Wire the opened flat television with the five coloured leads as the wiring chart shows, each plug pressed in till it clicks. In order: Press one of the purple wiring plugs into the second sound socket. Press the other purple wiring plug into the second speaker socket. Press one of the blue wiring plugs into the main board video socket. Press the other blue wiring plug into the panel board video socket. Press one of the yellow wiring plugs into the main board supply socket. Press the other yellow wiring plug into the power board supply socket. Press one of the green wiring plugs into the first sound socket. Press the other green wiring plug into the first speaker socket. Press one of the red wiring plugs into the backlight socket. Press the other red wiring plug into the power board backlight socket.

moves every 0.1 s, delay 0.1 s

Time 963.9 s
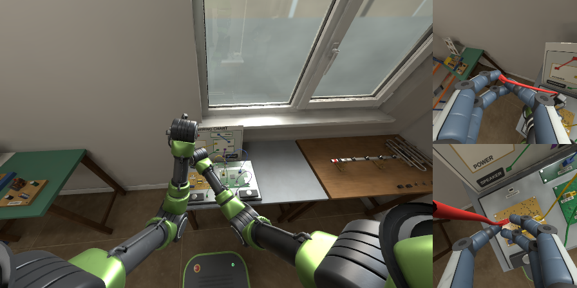C548 R462683375503595532596506474005t500486644i512516647m488500642e528645283 L449617372432556547573552544000t500507642i512485648m488504641e458643285

Rt500491501i500506500m500519504
Rm500513503
hold
hold
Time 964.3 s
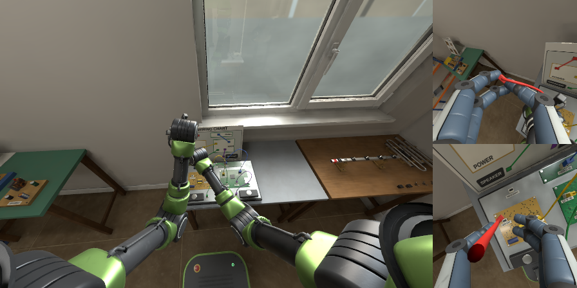C548 R462683375503595532596506474029t500476645i512523647m488521646e528645283 L449617372432556547573552544000t500507642i512485648m488504641e458643285

Rm500502500
hold
hold
hold
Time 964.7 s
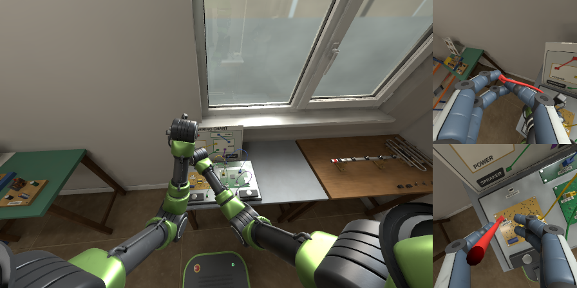C548 R462683375503595532596506474030t500476645i512523647m488523646e528645283 L449617372432556547573552544000t500507642i512485648m488504641e458643285

R497503495503497502500
R494507492507495504500
R490512486513492506500
R488514481517491508500
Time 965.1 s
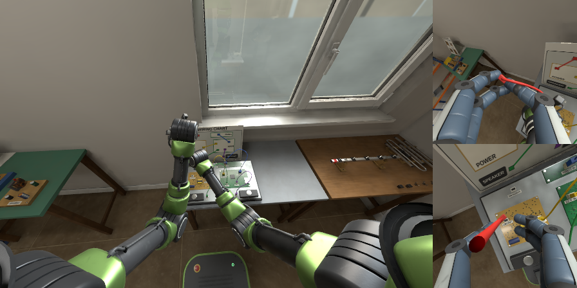C548 R461684374500594535597509478030t500476645i512523647m488523646e529646282 L449617372432556547573552544000t500507642i512485648m488504641e458643285

R489514477521491509500
R492512474522491510500
R498508472524493510500
R503504471524494510500
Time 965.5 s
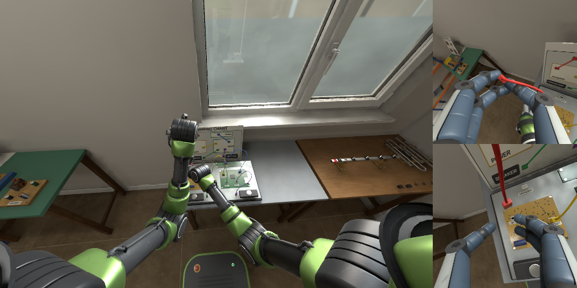C548 R457688367485582556597523492030t500476645i512523647m488523646e537653267 L449617372432556547573552544000t500507642i512485648m488504641e458643285

R509500471524497509500
R512498472522499508500
R515496476519501506500
R514495480515501504500
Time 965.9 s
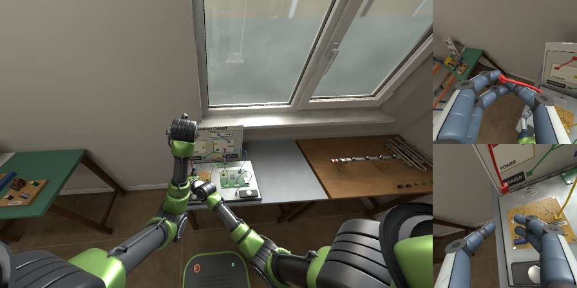C548 R460688359477564573595532501030t500476645i512523647m488523646e548656254 L449617372432556547573552544000t500507642i512485648m488504641e458643285

R511496487510501503500
hold
hold
R500499498501500500500
